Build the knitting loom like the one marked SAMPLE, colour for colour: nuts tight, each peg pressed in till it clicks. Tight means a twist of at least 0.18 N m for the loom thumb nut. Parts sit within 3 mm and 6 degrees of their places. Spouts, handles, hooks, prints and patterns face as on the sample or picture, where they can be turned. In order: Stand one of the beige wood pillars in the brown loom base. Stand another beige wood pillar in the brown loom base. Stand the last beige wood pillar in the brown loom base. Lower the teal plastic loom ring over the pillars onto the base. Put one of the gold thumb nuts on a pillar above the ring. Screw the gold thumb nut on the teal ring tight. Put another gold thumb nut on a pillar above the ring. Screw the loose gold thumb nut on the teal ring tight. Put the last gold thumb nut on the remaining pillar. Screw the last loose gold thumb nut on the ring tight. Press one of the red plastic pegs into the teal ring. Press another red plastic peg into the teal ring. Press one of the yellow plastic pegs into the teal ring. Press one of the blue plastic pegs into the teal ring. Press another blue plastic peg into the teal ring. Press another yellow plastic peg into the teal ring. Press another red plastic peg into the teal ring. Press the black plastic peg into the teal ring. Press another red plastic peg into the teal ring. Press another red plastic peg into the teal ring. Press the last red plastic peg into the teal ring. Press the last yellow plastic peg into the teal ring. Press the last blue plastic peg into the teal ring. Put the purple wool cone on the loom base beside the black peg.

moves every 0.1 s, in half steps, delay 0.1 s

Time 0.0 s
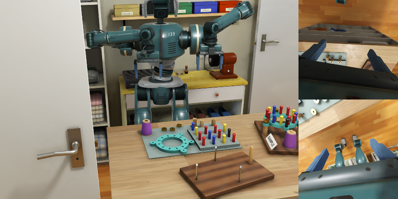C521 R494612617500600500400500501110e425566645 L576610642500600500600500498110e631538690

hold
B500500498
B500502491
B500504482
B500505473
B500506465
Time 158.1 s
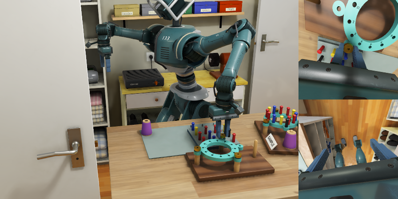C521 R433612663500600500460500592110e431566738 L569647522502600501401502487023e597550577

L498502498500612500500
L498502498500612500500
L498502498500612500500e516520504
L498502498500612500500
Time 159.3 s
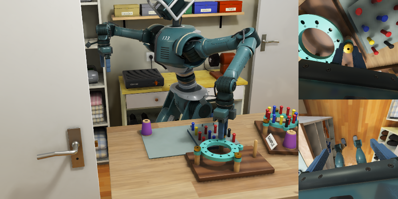C521 R433612663500600500460500592110e431566738 L569647522502600500565499576023e604559579

L498502502500612500500
L498502502500612500500
L498502502502612500500
L498502502502612500500e506516500
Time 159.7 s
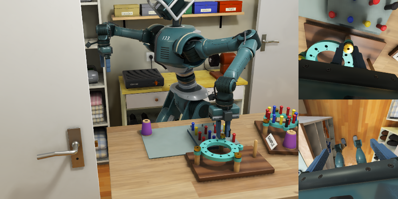C521 R433612663500600500460500592110e431566738 L568647522502600500600498505023e605561579

L498502502500584500500
L498502502500540500500
hold
hold
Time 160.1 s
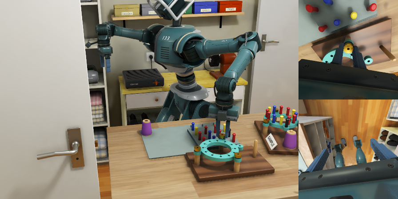C521 R433612663500600500460500592110e431566738 L568647522502600500591498459023e606563580

L498502502502500500510
L498502502502500500509
hold
hold
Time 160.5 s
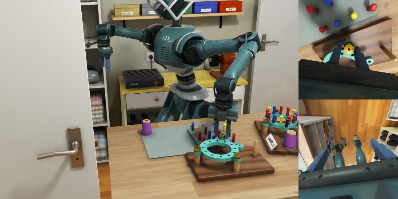C521 R433612663500600500460500592110e431566738 L568648522502600500591498458032e606564579

L502500500500488500500
L502500500500448500500
L500498500500406500500
L500498500500386500500e498494500
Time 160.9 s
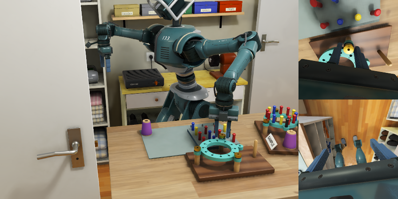C521 R433612663500600500460500592110e431566738 L568648522502600500596498472032e606563579

L500498500500382500500
L500500500500382500500
L500500500500384500500
L500498500500384500500
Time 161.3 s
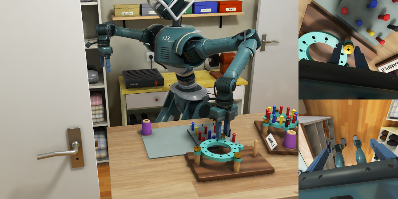C521 R433612663500600500460500592110e431566738 L568647522502600500579498561032e605561579

L500498500500382500500e494490498
L500500500500380500500
L500500500500382500500
L500500500500384500500
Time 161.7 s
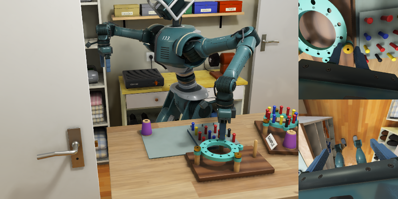C521 R433612663500600500460500592110e431566738 L568647522502600500507499600032e603558579

L500500500500382500500e492488498
L500500500500382500500
L500500500500382500500
L500500500500382500500
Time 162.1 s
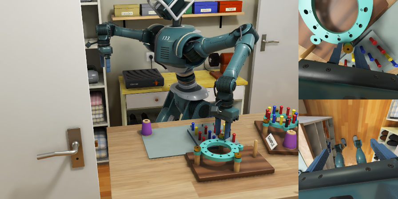C521 R433612663500600500460500592110e431566738 L568647522501600500430501572032e601555578

L500500500500382500500e488486496
L500500500500384500500
L500500500500382500500
L500500500500382500500
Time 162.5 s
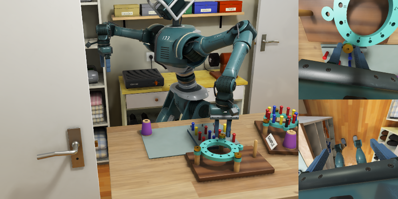C521 R433612663500600500460500592110e431566738 L568647522501600500400501495032e598551577

L500500500500382500500e482484496
L500500500500384500500
L500500500500382500500
L500500500502382500500
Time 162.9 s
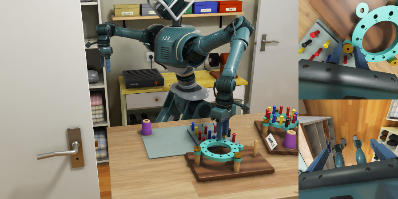C521 R433612663500600500460500592110e431566738 L569647522502600500438501422032e594547577

L500500500502384500500e476482494
L500500500500382500500
L500500500500392500500
L500500500500432500500
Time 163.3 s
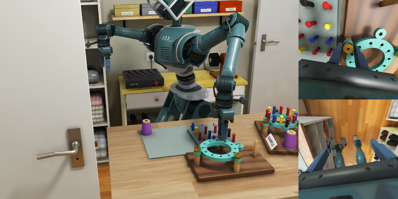C521 R433612663500600500460500592110e431566738 L569647522502600501516500401032e589543575

L500500498500476500467
hold
L500500500
hold
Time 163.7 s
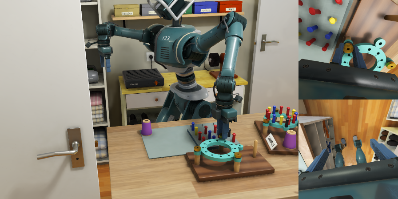C521 R433612663500600500460500592110e431566738 L569647522502600501535500406024e586541575

L500500500500510500500
L500500500500552500500
L500500500500594500500e532520506
L500500500500614500500
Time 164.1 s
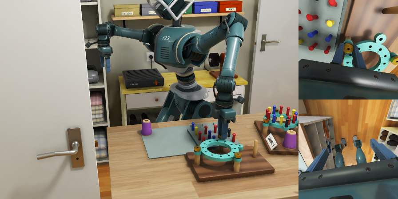C521 R433612663500600500460500592110e431566738 L569647522502600501512501401023e587542575

L500500500500616500500
L500502500500618500500
L500502500500618500500
L500502500500618500500
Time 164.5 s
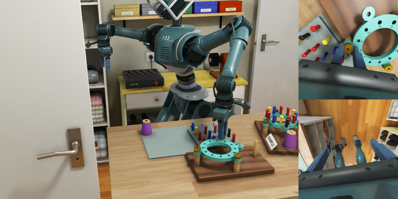C521 R433612663500600500460500592110e431566738 L569647522502600501434502425023e593546576

L498502500500618500500e524524506
L498502500500618502500
L498502500500618502500
L498502500500618500500
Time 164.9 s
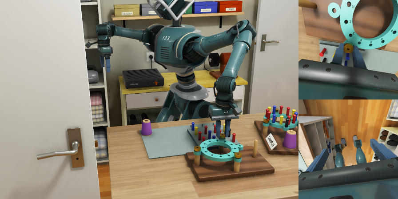C521 R433612663500600500460500592110e431566738 L569647522502600500400502499024e598551577

L498502500500618500500
L498502500500618500500
L498502500500618500500
L498502500500618500500e514522502
